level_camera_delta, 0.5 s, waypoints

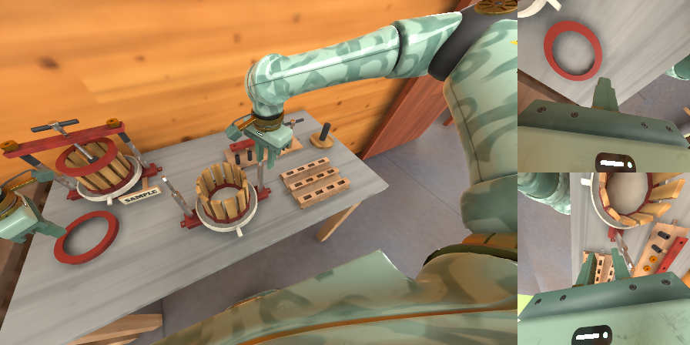R 18 351 323, 0 100 0, -74 0 68, 28. L -506 432 155, 0 100 0, 81 0 -58, 0. Base. Camera 1391, 0 78 62, 100 0 0

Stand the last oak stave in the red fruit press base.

R547481512500557500500 L484590500500500500550 B500500500
